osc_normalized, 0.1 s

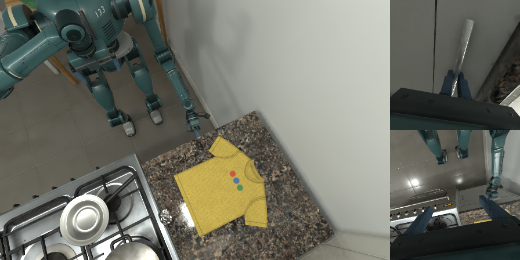R 352 -20 467, 0 0 -100, 0 100 0, 110. L 617 248 36, 96 -16 -23, 23 -3 97, 12. Base. Camera 894 68 1124, -31 16 -94, 43 90 2

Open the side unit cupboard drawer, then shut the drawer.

[0.000, 0.000, 0.000, 0.000, 0.000, 0.000, -1.00, -0.006, -0.003, -0.001, 0.000, 0.000, 0.000, 1.00, 0.000, 0.000, 0.000]
